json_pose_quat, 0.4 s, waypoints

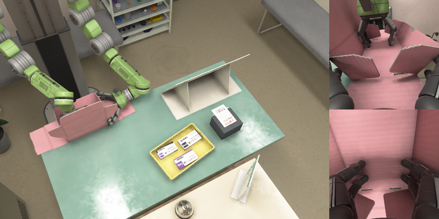R 471 -38 867, 0 -1 -100, 100 -1 0, 71, tips 18 -45 146, 18 42 146, -18 45 146, -18 -44 146. L 449 105 886, 2 -97 -23, -99 1 -13, 126, tips 19 97 131, 18 -104 127, -18 -95 133, -18 94 134. Base. Camera 1343 -23 2266, -46 26 -85, 46 89 3
{"right": {"position": [0.471, -0.038, 0.867], "rotation": [0.002, 0.711, 0.703, -0.002], "gripper": 0.071, "thumb": [0.018, -0.045, 0.146], "index": [0.018, 0.042, 0.146], "middle": [-0.018, 0.045, 0.146], "ring": [-0.018, -0.044, 0.146]}, "left": {"position": [0.449, 0.105, 0.886], "rotation": [0.404, 0.524, -0.583, 0.471], "gripper": 0.126, "thumb": [0.019, 0.097, 0.131], "index": [0.018, -0.104, 0.127], "middle": [-0.018, -0.095, 0.133], "ring": [-0.018, 0.094, 0.134]}, "base": [0.000, 0.000, 0.000]}

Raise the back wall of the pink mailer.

{"right": {"position": [0.468, -0.040, 0.852], "rotation": [-0.009, 0.711, 0.703, -0.012], "gripper": 0.082, "thumb": [0.018, -0.046, 0.146], "index": [0.018, 0.053, 0.147], "middle": [-0.018, 0.056, 0.147], "ring": [-0.018, -0.056, 0.147]}, "left": {"position": [0.456, 0.104, 0.890], "rotation": [0.430, 0.545, -0.560, 0.453], "thumb": [0.018, 0.089, 0.136], "index": [0.018, -0.095, 0.134], "middle": [-0.018, -0.087, 0.138], "ring": [-0.018, 0.085, 0.139]}, "base": [0.000, -0.001, 0.000]}
